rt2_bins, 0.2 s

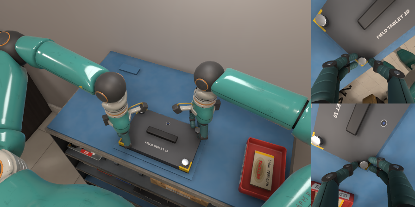R 469 -102 54, -1 0 -100, 86 52 0, 24, tips 0 -21 145, 12 20 147, -12 21 146. L 356 95 53, 1 0 -100, -72 -70 -1, 24, tips 0 21 145, 12 -21 147, -12 -20 147. Base. Camera 64 -163 700, 55 27 -79, 41 -91 -4

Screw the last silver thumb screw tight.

0 129 127 128 128 128 217 206 128 128 128 128 128 128 128 128 128 129 127 128 128 128 217 205 128 128 128 128 128 128 128 128 128 128 128 128
